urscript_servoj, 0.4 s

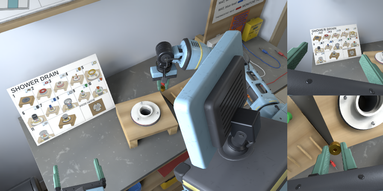R joints 126 29 -84 82 -85 101 -96, 571 -165 1016, 0 -1 -100, 51 86 -1, 24. L joints 35 47 47 143 -102 71 -7, 414 373 1180, 93 -36 -7, -36 -88 -29, 110. Torso joints 388. Base. Camera 18 448 1910, 49 -43 -76, -67 -74 -1
servoj([2.2053, 0.5085, -1.4663, 1.4312, -1.4776, 1.7652, -1.6682]) # right
rq_move(200) # right
servoj([0.6099, 0.8254, 0.8281, 2.5008, -1.7728, 1.2437, -0.1252]) # left
rq_move(0) # left
set_torso([0.388])
set_base([0.000, 0.000, 0.0000])

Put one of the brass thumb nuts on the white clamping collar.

servoj([2.1835, 0.2695, -1.4722, 1.1694, -1.5193, 1.7353, -1.9985]) # right
rq_move(255) # right
set_base([0.000, 0.000, -0.0001])
